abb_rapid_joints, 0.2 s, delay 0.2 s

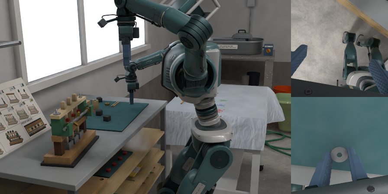R joints 102 93 -117 119 -98 77 21, 324 -428 57, 1 0 -100, 9 -100 0, 28. L joints -6 124 45 109 -43 107 -137, 299 297 420, 0 0 -100, 0 -100 0, 110. Torso joints 406. Base. Camera 229 1533 613, 1 -97 -26, -100 0 -2
T_ROB_R: MoveAbsJ [102.1,93.3,-116.8,118.6,-98.1,77.1,21.3], vmax, fine, tool0;
T_ROB_R: g_MoveTo 28.3;
T_ROB_L: MoveAbsJ [-5.6,124.1,44.7,109.4,-43.3,107.3,-137.4], vmax, fine, tool0;
T_ROB_L: g_MoveTo 110.0;
Set_torso [406.5];
Set_base [0.0,0.0,0.0];

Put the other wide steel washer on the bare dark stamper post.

T_ROB_R: MoveAbsJ [107.9,78.7,-115.7,120.1,-91.6,81.3,30.7], vmax, fine, tool0;
T_ROB_R: g_MoveTo 19.1;
T_ROB_L: MoveAbsJ [-5.6,124.0,44.7,109.4,-43.3,107.3,-137.4], vmax, fine, tool0;
Set_base [0.1,0.3,0.0];
